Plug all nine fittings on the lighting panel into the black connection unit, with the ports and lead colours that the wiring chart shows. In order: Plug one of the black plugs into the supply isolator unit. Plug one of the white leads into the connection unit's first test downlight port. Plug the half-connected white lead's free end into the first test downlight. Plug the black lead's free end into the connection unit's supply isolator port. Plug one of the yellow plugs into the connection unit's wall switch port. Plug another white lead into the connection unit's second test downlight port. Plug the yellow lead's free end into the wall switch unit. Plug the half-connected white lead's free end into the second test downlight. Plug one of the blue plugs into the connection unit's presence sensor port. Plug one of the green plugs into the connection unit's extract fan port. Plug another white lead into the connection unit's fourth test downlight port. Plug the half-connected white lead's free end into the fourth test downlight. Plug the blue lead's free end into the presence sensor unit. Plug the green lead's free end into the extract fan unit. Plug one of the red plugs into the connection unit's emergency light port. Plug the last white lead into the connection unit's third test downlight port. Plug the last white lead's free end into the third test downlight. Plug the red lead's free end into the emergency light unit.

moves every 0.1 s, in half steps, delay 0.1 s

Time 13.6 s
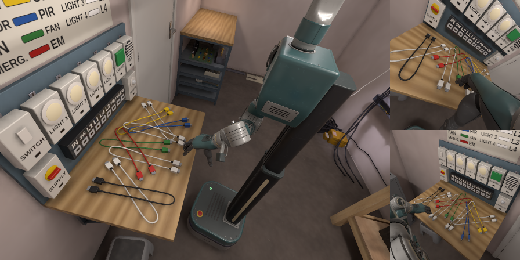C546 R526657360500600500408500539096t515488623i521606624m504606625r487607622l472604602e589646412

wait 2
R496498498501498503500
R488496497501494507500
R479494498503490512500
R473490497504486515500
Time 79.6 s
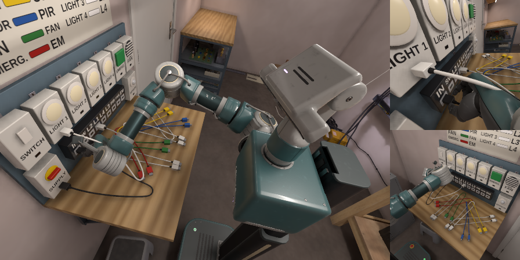C546 R422652355426567507508498600011t514532623i516570626m506545563r490543556l478542551e492584388

R599428462499516497500t501493501i499500500m500500506r500498506l501498505e510432478
R606422461499520497500i500498500m500500506r500499504l501499503e513426471
R610426472499524497500m500500502r500497504e520420465
R606440502499534497500m500500502r500498503l501499503e529412469
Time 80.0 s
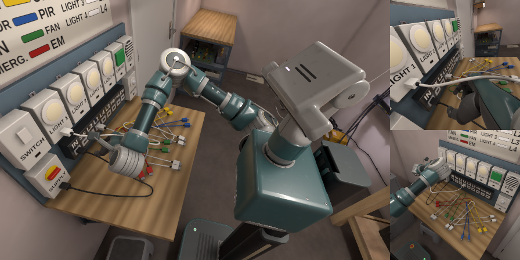C546 R442637348428568515519499598019t515524624i515571626m506544570r490541561l478540556e495570383

R596458540500542496500m500500502r500499503e538414482
R578484577498550495500r500500502e539442510
R561504605498554495500m500500502r500501502l500500502e541450520
R550516620496556494500m500500502e539464535
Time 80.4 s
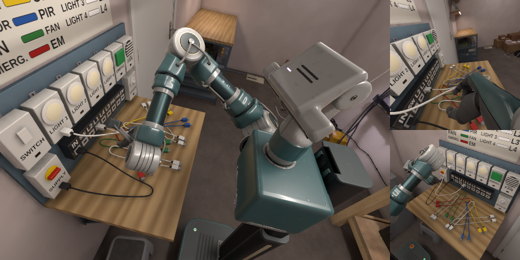C546 R461630359437570535547499588018t515524624i515570626m507544571r490539564l479539558e504555383

R545516622495556496500e535486555
R545518622494556498500m500500502
R544518624496554498500r500500501
R545518622496554498500
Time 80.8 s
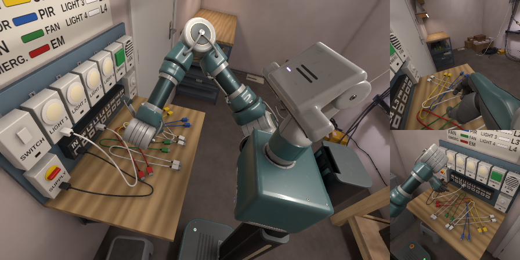C546 R471634386456572553577500564018t515524624i515570626m507544574r490540565l479539559e511555397

R545518622496554498500e543536586
R545518622496554498500
R544518624496554498500
R543518621496552500500
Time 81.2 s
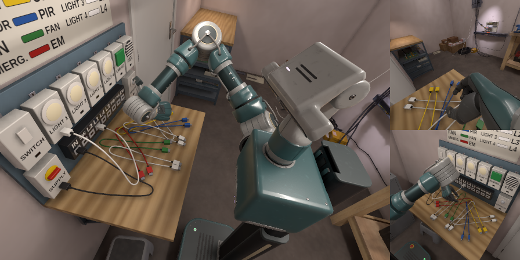C546 R479638409476574563594501535018t515524624i515570626m507544574r490540566l479539560e519560411

R540522620497552501500
R530532616497550501500e534554552
R518544610497548501500e517564542
R502558597497544503500e497576532
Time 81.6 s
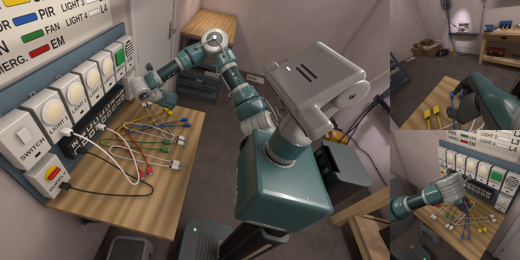C546 R489644437503577564600501493018t515524624i515570626m507544574r490540566l479539560e529572425

R488568582498540504500e477578514
R478574565499532502500e462584501
R470576550499526502500e452580486
R465576539499522502500
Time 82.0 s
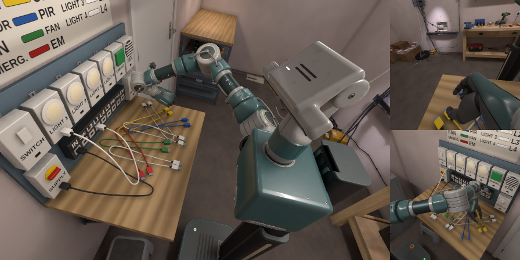C546 R487659454520578559594502466018t515524624i515570626m507544574r490540566l479539560e522589426

R463572534500520504500
R470558524500514504500e451578468
R480540515501508503500e464566471
R491520505499504502500
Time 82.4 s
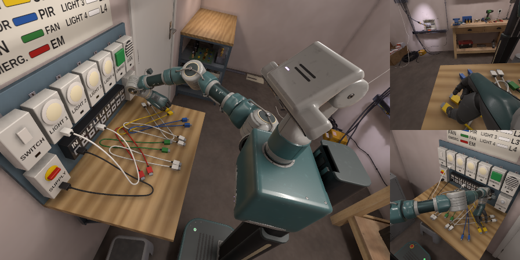C546 R481672461527578556588503453018t515524624i515570626m507544574r490540566l479539560e513603420

hold
hold
hold
R503506499497498501500
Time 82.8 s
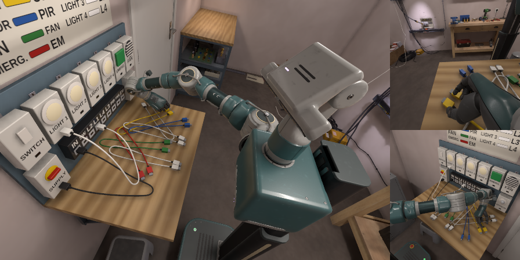C546 R480674462527579555588503452018t515524624i515570626m507544574r490540566l479539560e512604419

R502514501496498500500
R505524504491498500500
R505532504490498502500
R507530505493500501500
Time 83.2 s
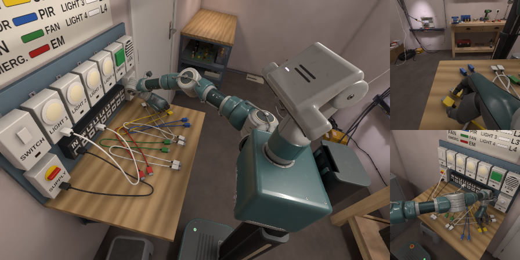C546 R480678463526581552588501453018t515524624i515570626m507544574r490540566l479539560e511608419

R506522501
R505512498
hold
hold
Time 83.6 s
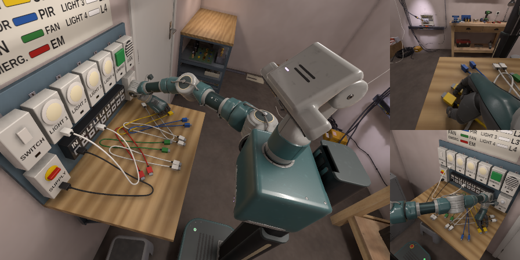C546 R480683463526583550588500453018t515524624i515570626m507544574r490540566l479539560e510611417

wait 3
R503496497
hold
hold
R504498495
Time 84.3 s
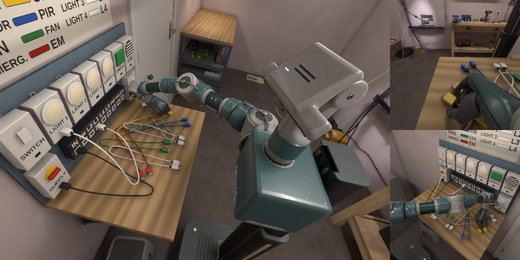C546 R480682463526583550588500453018t515524624i515570626m507544574r490540566l479539560e511611418

hold
Rt500503500i500496500
Rt500505500i500494500
Rt500505500i500494500
Rt500505500i500494500
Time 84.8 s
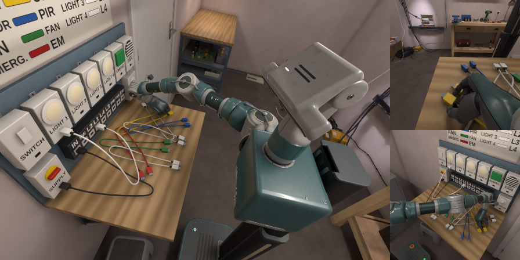C546 R480683463526583550588500453013t515527625i515566626m507544574r490540566l479539560e511611418

Rt501506498i501493498
Rt502520493i503479492m500500498r500501498l500500498
Rt504532486i506468484m500500497r500500497
Rt504536484i507465482l501500497
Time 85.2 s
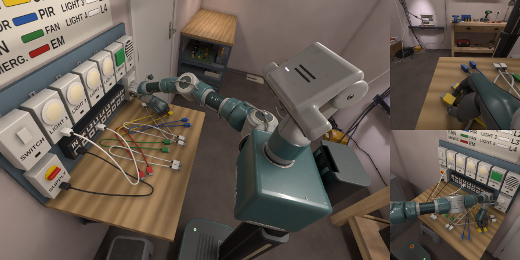C546 R480683463526583550588500453010t515529624i515563625m507544574r490540566l479539559e511611418

R503494497m500500497r500500497l501501497
R503482497m500500497r500500497
R502466494500498500500m500500497r500500497l501500498
R499442487500494500500t506535484m500500497r500500497l500500498
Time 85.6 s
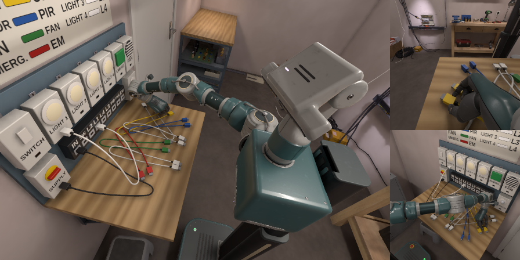C546 R480681463526583550588501453008t513530624i515562625m507544569r490540562l479540555e512608419

R495422476500488500500
R486408457503476499500m500500497r500501497l500500498
R479404438503466499500
R472404424503458499500m500500497l500501498
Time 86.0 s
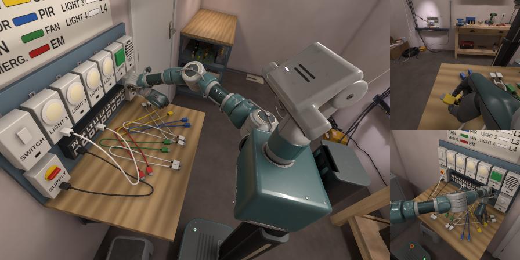C546 R478665458520582554594501465008t513531624i516562625m507544566r491540558l479540553e517594423

R471408420503456499500m500500497r499501498
R468418414503454499500
R466428407503452499500
R464444397503448499500t507535484m500501499r500502499l500501499e483454473
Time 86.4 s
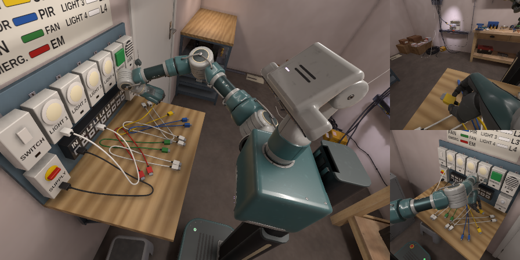C546 R470647441501581558600501497008t513531624i516562625m507544563r490541556l478541551e519581422

R463458390504448500500e478458466
R462472387504448500500e471468461
R460482387504448500500e468476458
R460488387502444501500e465478454
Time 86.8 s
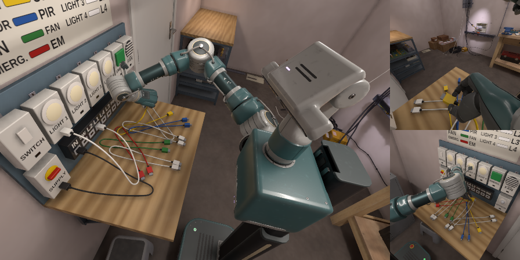C546 R461639419480579557594500534009t514531624i516562625m507545562r490543556l478542551e513574414

R458494386502442501500
R459504393502438501500
R457518403500436500500
R458530416500434500500
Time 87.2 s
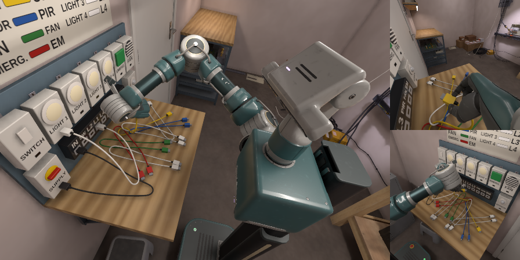C546 R451639396457579545572499570009t514530624i516562625m507545562r490543556l478542551e507571405

R459540423500432500500
R459544428500432500500
R458544432500434500500
R459542434500436500500
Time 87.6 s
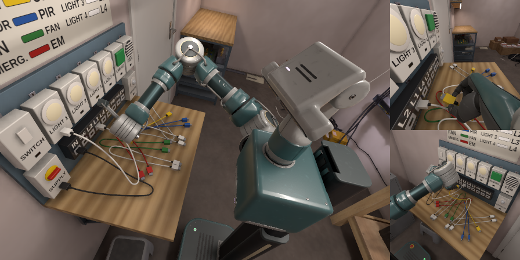C546 R441647380442579520532499595009t514530624i516562625m507545562r490543556l478542551e504573402

R457540438500440500500t508535484i507466483e491536507
R451532452500452500500e492538509
R445524472500466500500
R451512487500480500500
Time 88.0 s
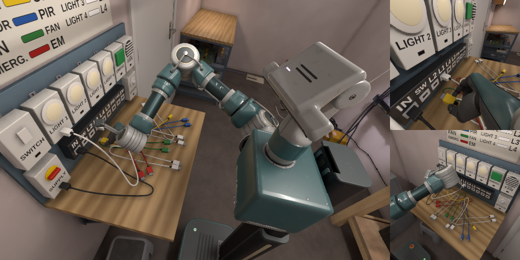C546 R431655368439579497494498600009t515530624i515562625m507545562r490543556l478542551e501579402

R463504499
R479498504
R493498501499500502500
hold
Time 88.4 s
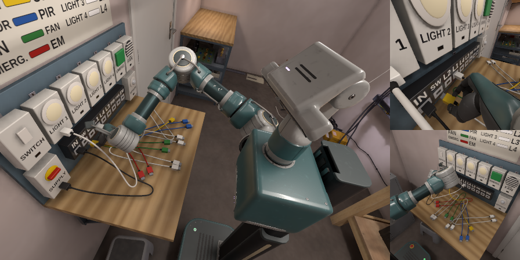C546 R424656368440580494488499599009t515530624i515562625m507545562r490543556l478542551e501580401

hold
hold
hold
R502500501
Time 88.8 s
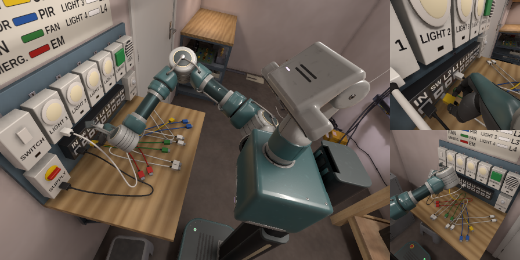C546 R424656368439579493488499599009t515530624i515562625m507545562r490543556l478542551e501580402

hold
hold
hold
hold
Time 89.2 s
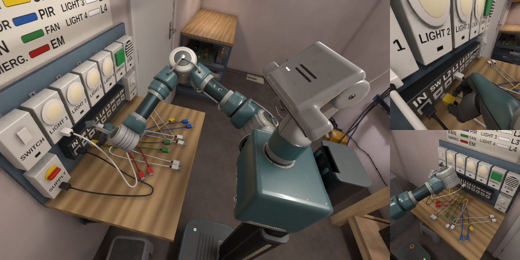C546 R424657368439579493488499599009t516530624i515562625m507545562r490543556l478542551e501580402

hold
R497500497500504500500t505531486i506469485
R493500495501508498500t505529488i506472487
R489500495501510498500t504527489i505473488
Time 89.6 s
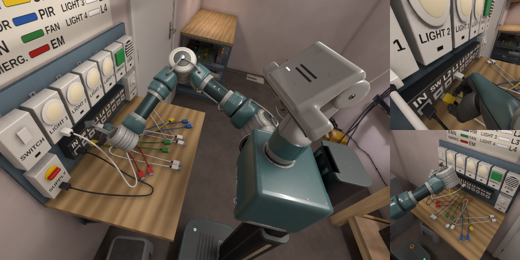C546 R424657368439579495490499600009t515530624i515563625m507545562r490543556l478542551e500580400

R491500496501510498500t504526490i505474489
Rt504525491i505475490
Rt504524491i504476490
R501498498
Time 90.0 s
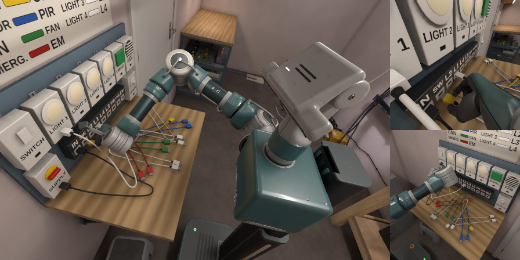C546 R422657368440580498494499600009t515530624i515563625m507545562r490543556l478542551e498581398

Rt504523492i504477491
hold
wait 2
R499498497499506502500
R496498498498510506500
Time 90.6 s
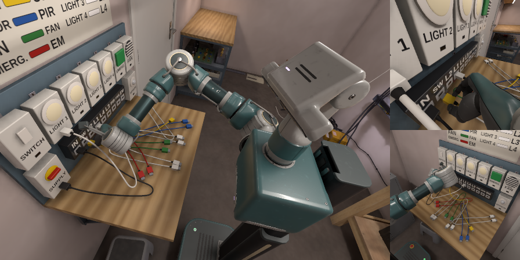C546 R422657368440580498495499600009t515530624i515563625m507545562r490543556l478542551e498581398

R494498498
R494498498t504523492
R492498499
R491500500
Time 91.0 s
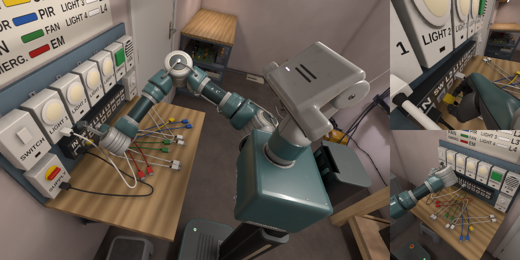C546 R420657368438579500499500600009t515530624i515563625m507545562r490543556l478542551e497582397

hold
hold
R496500498
hold
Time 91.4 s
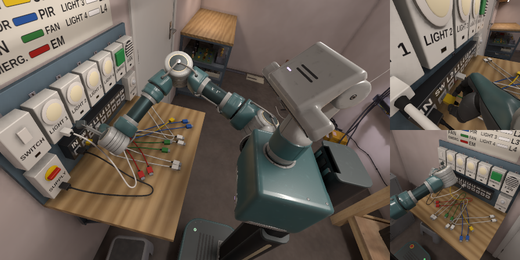C546 R420657368438579500499500600009t514530624i515563625m507545562r490543556l478542551e497582397

Rt506527490i505474489
R496498498t507534485i507467484
R494498499t507535484i507466483
R488498497t507536484i507465482
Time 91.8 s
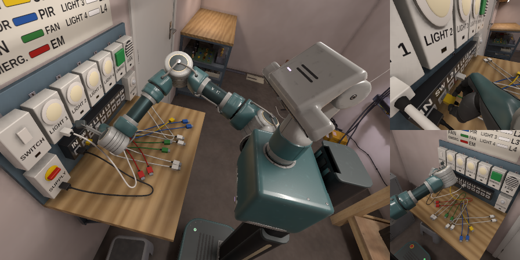C546 R419656368438579500499500600009t513531624i515563625m507545562r490543556l478542551e497582397

R486498492t508536484
R483498488
R479500484
R475502483t508535484
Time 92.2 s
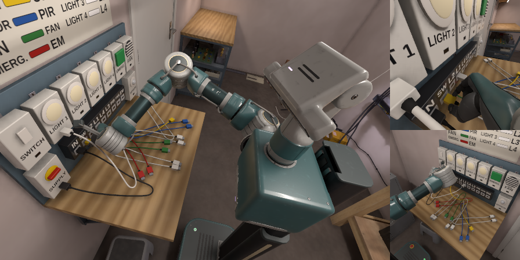C546 R418656368439579500500499600008t514531624i515563625m507545562r490543556l478542551e496583395

R470500483t506535484
R469502482501498503500
R471500481
R472500479
